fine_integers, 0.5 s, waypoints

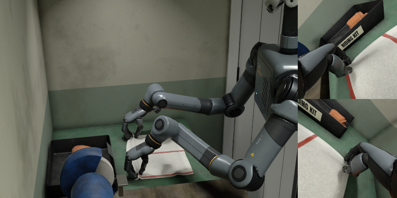R 626 -244 869, 4 1 -100, 99 15 4, 14, tips 17 32 123, 25 65 124, 6 59 125, -13 55 121. L 590 57 869, 3 1 -100, -99 -15 -3, 9, tips 16 -32 123, 24 -57 125, 6 -58 125, -13 -56 121. Base. Camera 480 1431 1732, 4 -92 -38, -100 -3 -2
62641,-24353,86905,20369,23634,495,1365,1658,3183,12311,2517,6507,12412,560,5888,12468,-1325,5468,12129,59044,5695,86905,-23611,20386,-225,908,1644,-3173,12327,2434,-5676,12542,560,-5786,12481,-1332,-5551,12143,0,0,0

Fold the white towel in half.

62184,-24448,86827,20376,23635,488,0,1678,3981,12371,2389,5639,12494,560,4931,12514,-1312,4729,12122,58398,5680,86707,-23625,20392,-153,0,1723,-3918,12373,2402,-5033,12450,560,-4807,12406,-1215,-4769,12051,10,0,-2
